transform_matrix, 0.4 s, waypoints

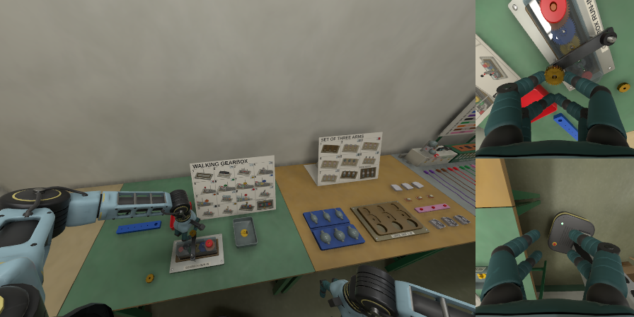R 262 -254 129, -1 0 -100, -95 -32 1, 41, tips 19 -29 131, 19 28 131, -19 28 131, -19 -29 131. L 401 286 93, 1 5 -100, -97 24 0, 22, tips 19 18 130, 19 -19 131, -19 -5 126, -19 5 126. Base. Camera 135 18 780, 74 15 -66, 20 -98 0
right matrix: 0.320 -0.947 -0.005 0.262 -0.948 -0.320 0.000 -0.254 -0.002 0.005 -1.000 0.129; gripper: 0.041; thumb: 0.019 -0.029 0.131; index: 0.019 0.028 0.131; middle: -0.019 0.028 0.131; ring: -0.019 -0.029 0.131
left matrix: -0.245 -0.970 0.009 0.401 -0.968 0.245 0.054 0.286 -0.054 0.005 -0.999 0.093; gripper: 0.022; thumb: 0.019 0.018 0.130; index: 0.019 -0.019 0.131; middle: -0.019 -0.005 0.126; ring: -0.019 0.005 0.126
base: 0.000 0.000 0.000

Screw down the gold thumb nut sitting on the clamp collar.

right matrix: 0.320 -0.947 -0.006 0.261 -0.948 -0.320 0.001 -0.255 -0.003 0.005 -1.000 0.129; index: 0.019 0.029 0.131; middle: -0.019 0.029 0.131
left matrix: -0.590 -0.807 0.027 0.408 -0.806 0.590 0.046 0.283 -0.053 0.005 -0.999 0.093; gripper: 0.007; thumb: 0.019 -0.003 0.121; index: 0.019 0.012 0.115; middle: -0.019 0.010 0.117; ring: -0.019 -0.010 0.117
